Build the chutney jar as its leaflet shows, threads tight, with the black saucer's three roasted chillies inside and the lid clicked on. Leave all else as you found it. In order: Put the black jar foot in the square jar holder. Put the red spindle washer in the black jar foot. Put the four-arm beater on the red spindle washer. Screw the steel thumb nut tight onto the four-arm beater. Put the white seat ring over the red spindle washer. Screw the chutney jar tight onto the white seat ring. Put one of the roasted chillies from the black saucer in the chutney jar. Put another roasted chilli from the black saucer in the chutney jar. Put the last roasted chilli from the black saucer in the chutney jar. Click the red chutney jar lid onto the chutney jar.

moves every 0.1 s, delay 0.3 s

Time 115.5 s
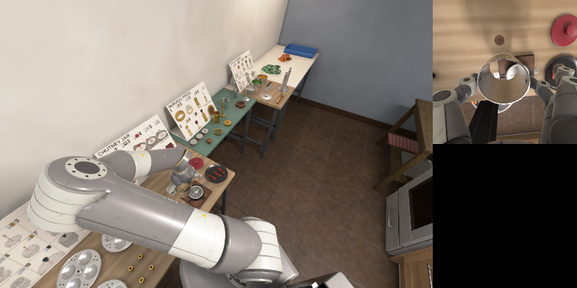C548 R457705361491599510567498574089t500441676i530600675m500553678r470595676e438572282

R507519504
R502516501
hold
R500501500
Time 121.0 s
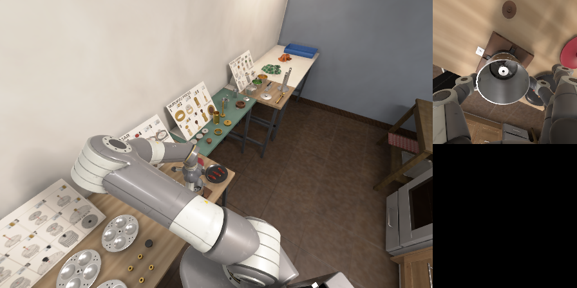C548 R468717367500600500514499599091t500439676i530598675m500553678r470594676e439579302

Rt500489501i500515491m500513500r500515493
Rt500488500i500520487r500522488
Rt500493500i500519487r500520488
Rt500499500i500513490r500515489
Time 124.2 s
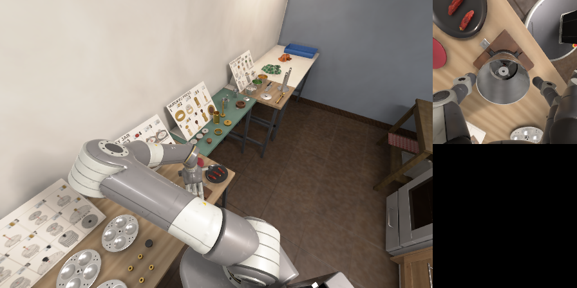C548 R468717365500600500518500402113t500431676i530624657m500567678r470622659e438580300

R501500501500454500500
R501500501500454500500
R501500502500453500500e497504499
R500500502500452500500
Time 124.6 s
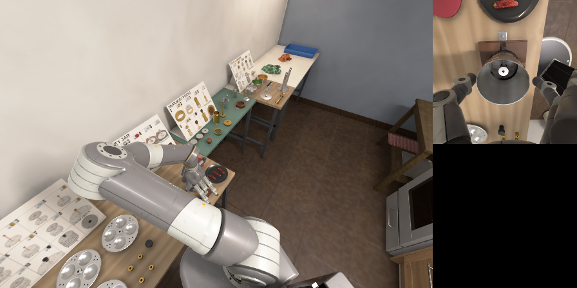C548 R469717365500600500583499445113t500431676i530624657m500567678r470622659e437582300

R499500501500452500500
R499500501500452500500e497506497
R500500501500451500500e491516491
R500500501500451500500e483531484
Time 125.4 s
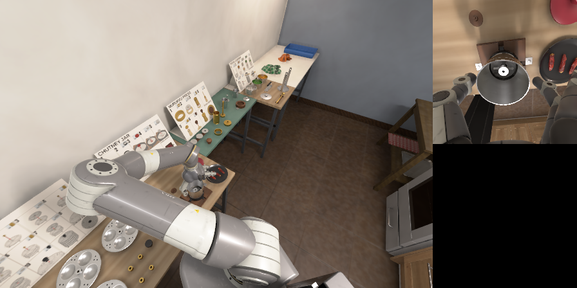C548 R469717367501600500562499578113t500431676i530624657m500567678r470622659e431591295

hold
Rt500502500m500497500r500502498
Rt500505499m500495500
Rm500495500
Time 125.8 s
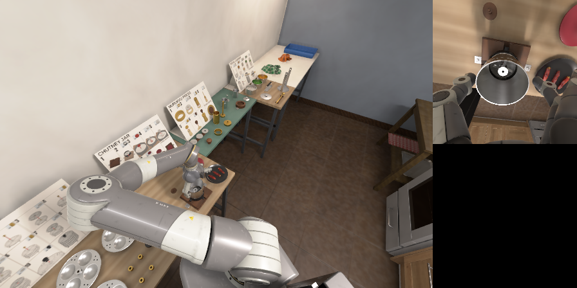C548 R468718367501600500546499589113t500431676i530624657m500567678r470622659e427600290

Rm500495500r500503497
Rt500502500m500495500
Rt500502500m500495500
Rt500503500m500495500
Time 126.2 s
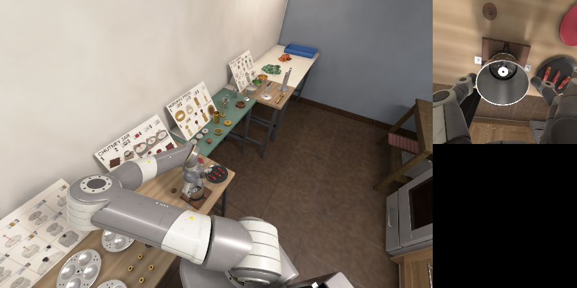C548 R468717367501600500546499589105t500435676i530624657m500563678r470621660e427600290

R500500500t500504500m500495500
Rt500501500m500495500
Rt500499500m500495500
Rm500495500
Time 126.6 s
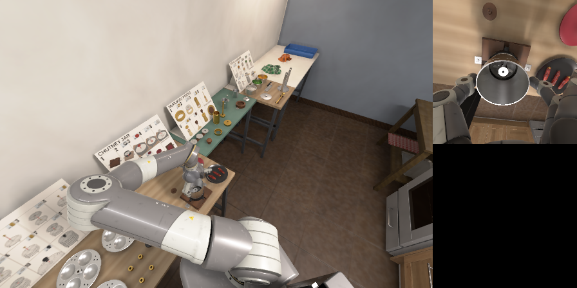C548 R468717367501600500546499589098t500436676i530624657m500557678r470621661e427600291

Rt500502500m500498500
Rt500509501i500498502m500489500r500502498
Rt500515500i500494505m500480498r500498502
R500500500500502500500t500517500i500491508m500476497r500494505
R501500499500517500500i500491507r500493506
R501500499500536500500t500518499i500492506m500475496r500492506
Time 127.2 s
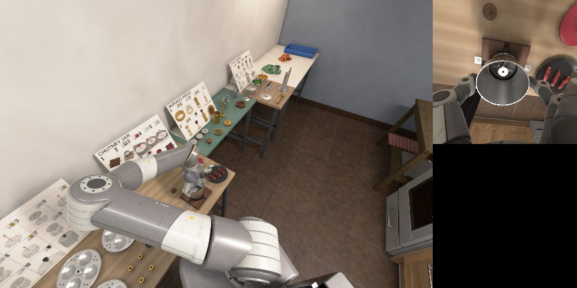C548 R468717367501600500546499589091t500438676i530624658m500553678r470620661e427600291

R501500499500547500500i500492506r500494504e504490505
R501500498500549500500i500492505r500495503
R501500498500549500500i500493505m500475497r500496503
R500500498500549500500i500496502r500494503e504490504
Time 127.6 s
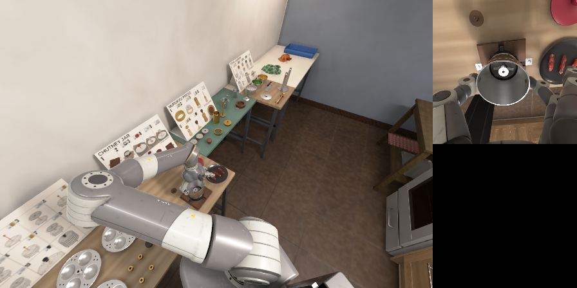C548 R469718367501600500575500566090t500439676i530613666m500552678r470612667e428598292

R500500498500549500500i500496502
R500500498501548500500i500500499r500499500e509482508
R500500498501548500500e517469515
R499500498500547500500
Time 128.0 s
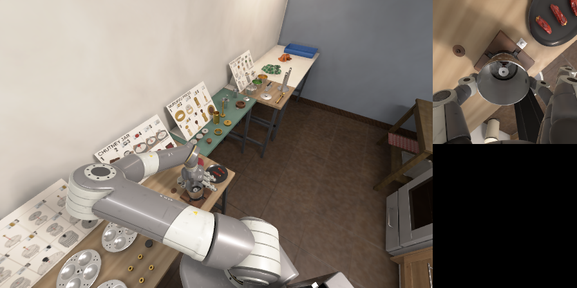C548 R469718366501600500600499496089t500440676i530606672m500552678r470606672e430593294

R499500499500547500500
R498500499500547500500
R498500499500546501500
R498500499500546500500
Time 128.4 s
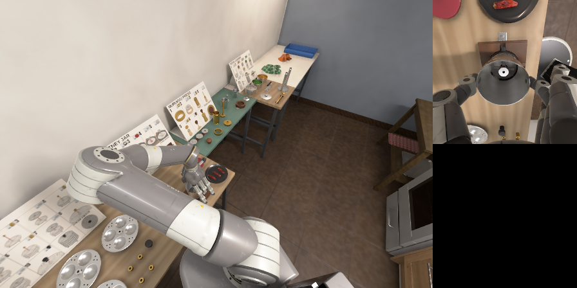C548 R468718365501600500571499430089t500439676i530601675m500552678r470601675e435584298

R498500500500547500500e500499499
R498500500501547500500
R498500500501546500500
R498500501500546500500
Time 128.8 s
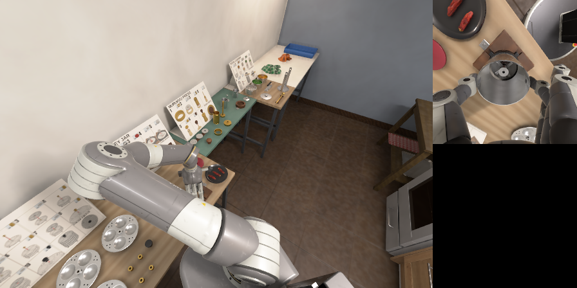C548 R468718365501600500507500400089t500440676i530601674m500552678r470601675e437581300

R499501501500546500500e500500501
R499501501500547500500
R499500501500547500500
R499500502500546500500e500500500
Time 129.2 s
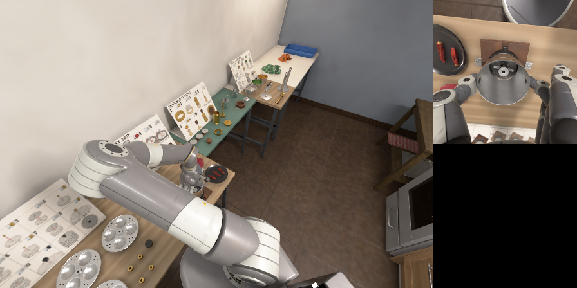C548 R467718365500600500447500415089t500440676i530601674m500552678r470601675e437580300

R499500502501546500500
R499500502501547500500
R500501502500547500500
R500501502500546500500e500501502
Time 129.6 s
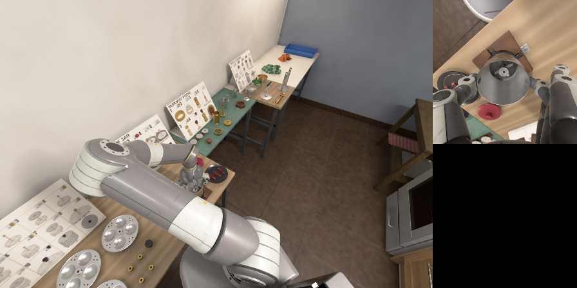C548 R467718366500600500402500479089t500439676i530601674m500552678r470601675e438580301

R500500502500547500500
R501500501500548500500
R501501501500549500500e500501501
R501501501500549500500
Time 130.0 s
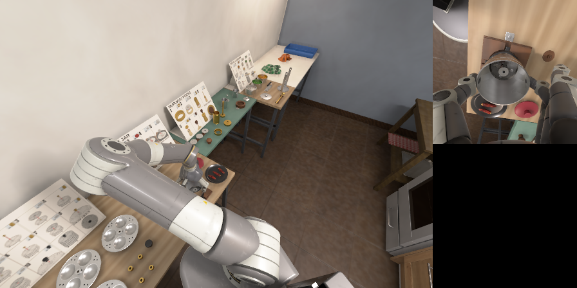C548 R467718367500600500413500549089t500439675i530601674m500552678r470601675e438580301

R501500501500549500500
R502500501500549500500e500500501
R502500500500537500500
R501500500500517500500
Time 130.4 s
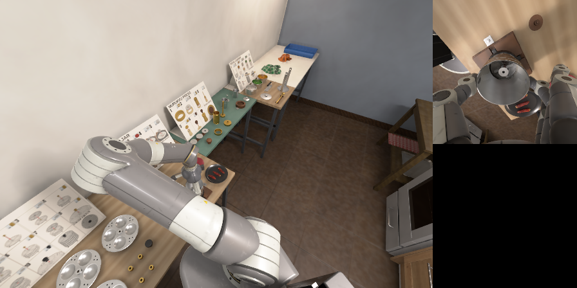C548 R467718367501600500461500592089t500439675i530601674m500552678r470601675e438580302

R500500500
hold
hold
Rt500508500i500504498m500487499r500504498
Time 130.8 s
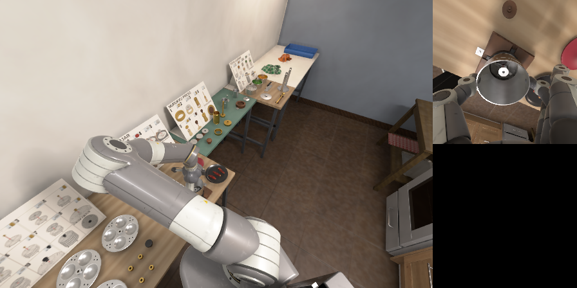C548 R468718367501600500514500599089t500439675i530601674m500552678r470601675e439580303

Rt500499500i500501500m500499500r500501500
Rt500498500m500501500
Rt500497500m500503500
Rt500497500m500503500
Rt500493500i500508495m500510500r500508495
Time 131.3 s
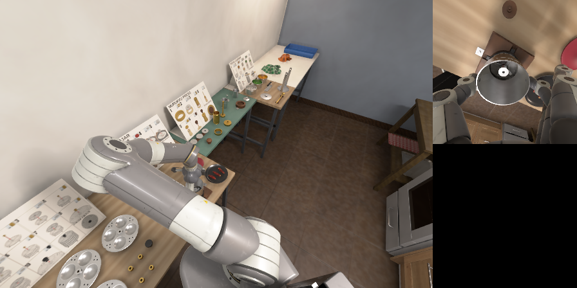C548 R468718367501600500513500599092t500438675i530603674m500553678r470602674e439580302

Rt500491500i500516489m500513500r500516489
Rt500495500i500513491m500510500r500513491
Ri500515489r500516488
Rr500512491
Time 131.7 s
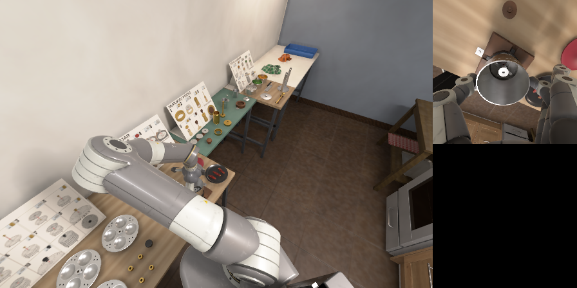C548 R468718367501600500513500599102t500434676i530603674m500560678r470602674e439580302

Ri500509493
Ri500505496r500505496
R500500500500489500500i500505496r500505495
R499500500500470500500r500505495
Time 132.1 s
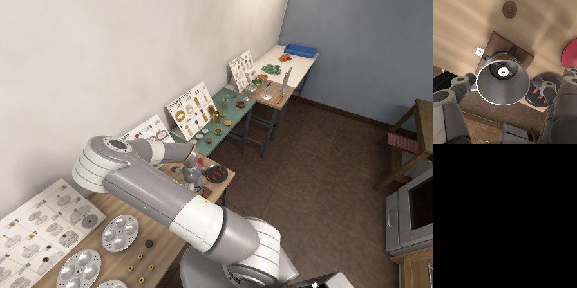C548 R468718367501600500513500599114t500430676i530617664m500567678r470616664e439580303

R499500500500457500500i500505496e499502499
R499500500500452500500i500504496r500504497
R499500499500452500500
R499500499499452500500e498501498
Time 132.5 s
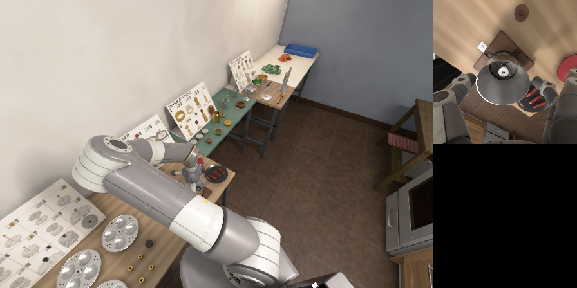C548 R468718367500600500483500599113t500430676i530621660m500567678r470622659e439580303

R499500499499452500500
R499500499500453500500
R499500499500454500500e498501497
R500500498500467500500
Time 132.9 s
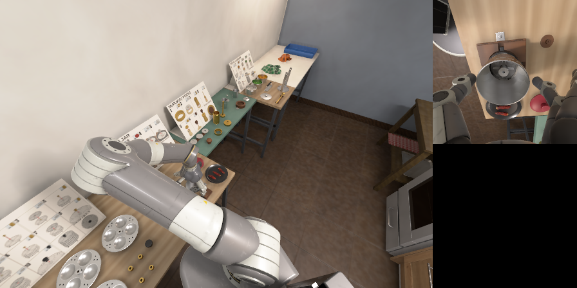C548 R467718367500600500420500561113t500430676i530624657m500567678r470625657e438580302

R500500499500486500500
hold
hold
Rt500505500m500495500
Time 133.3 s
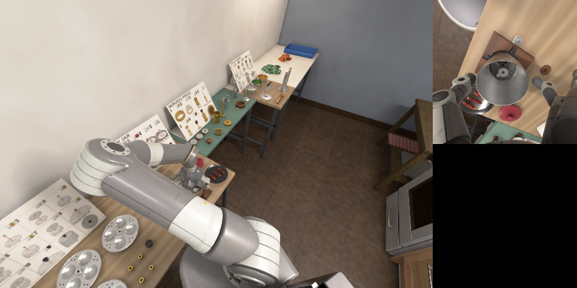C548 R467718366500600500400500508113t500430676i530624657m500567678r470625657e438581301

hold
Rm500495500
Rt500503500m500495500
Rm500495500
Rt500503500m500495500
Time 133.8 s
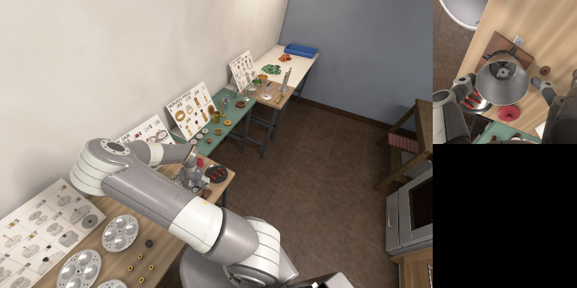C548 R467718366500600500400500508105t500434676i530624657m500563678r470625657e438581301

Rt500504500m500495500
Rt500504500m500495500
Rt500499500m500495500
Rm500495500
Rm500495500
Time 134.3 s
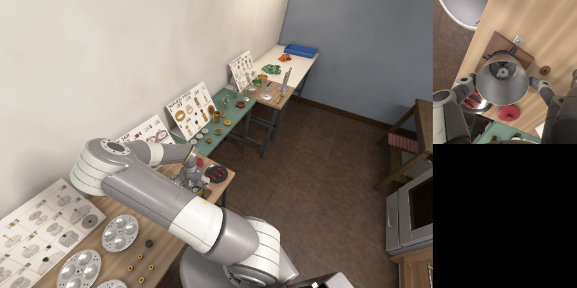C548 R467718366500600500400500508097t500436676i530624657m500557678r470625657e438581301

Rt500503500m500498500
Rt500512501i500496503m500486499r500497502
Rt500521500i500493506m500473496r500494505
R500500500500506500500t500525499i500492506m500465493r500492506
R500500501500524500500i500492506r500492506
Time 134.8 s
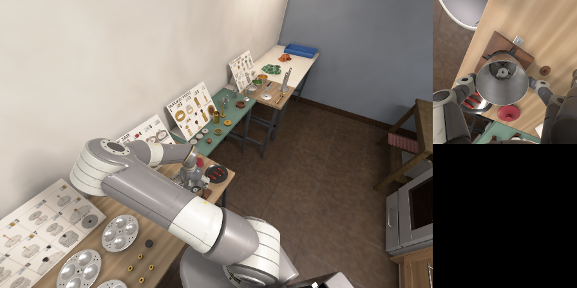C548 R467718366500600500400500508093t500436676i530624657m500552678r470625657e438581301

R500500502500541500500t500526498i500492506m500464493r500492506
R501500502501547500500i500492505r500492505e500501501
R501500501501547500500i500492505r500492505
R501500501500540500500t500525498i500492505r500492505
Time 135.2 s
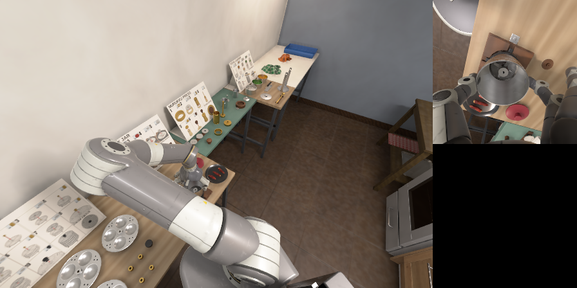C548 R467718366501600500405501532088t500439676i530615664m500551678r470616664e438580302

R501500501500530501500i500492504r500492505
R501500501500526501500i500492504r500492505
R501500501500525500500i500493504r500492504e499502499
R500500501501518500500r500492504
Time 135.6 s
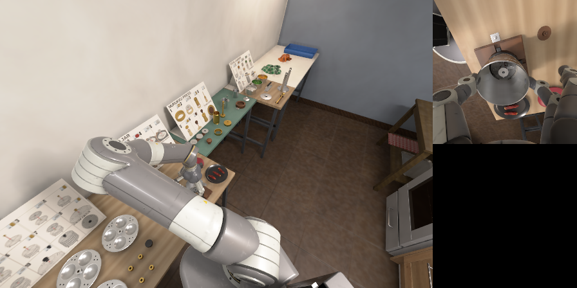C548 R467719367501600500444501583088t500439676i530606670m500551678r470606670e438580302

R503500501501509499500i500496503
Ri500496502
hold
R505500502500505500500t500521499m500470495
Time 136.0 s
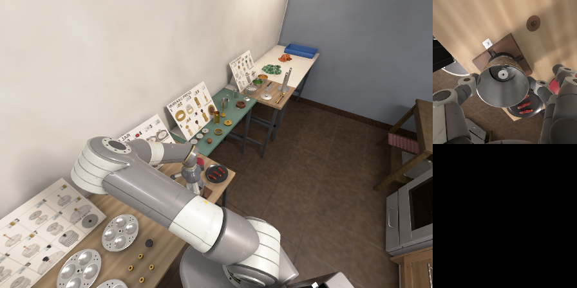C548 R467718367500600500466500594088t500440676i530599674m500551678r470598675e439580302

Rt500509500i500501500m500487499
R504500501t500501500i500502499m500501500r500501500
Rt500499500m500502500
Rt500498500m500502500
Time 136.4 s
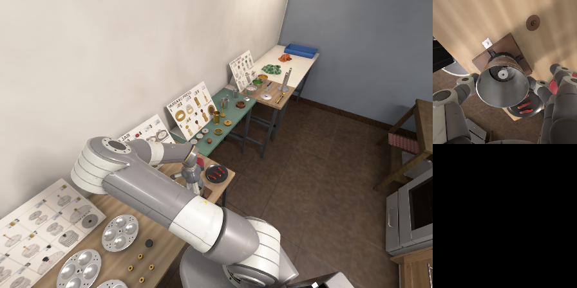C548 R467718367500600500466500594088t500439676i530595676m500551678r470595676e439580302

Rt500497500m500503500r500499500
Rt500490500i500512494m500513500r500511494
Rt500487499i500516491m500514500r500517490
Rt500492500i500516490r500519489
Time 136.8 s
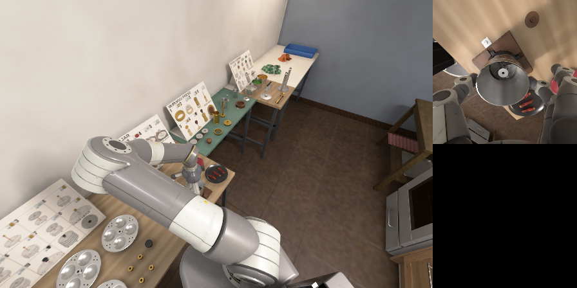C548 R467718367500600500470500595093t500437676i530597675m500554678r470596676e438580302

Rt500499500i500516489r500516489
Rt500503500i500512491m500501500r500512490
Ri500509493r500508493
Ri500504497
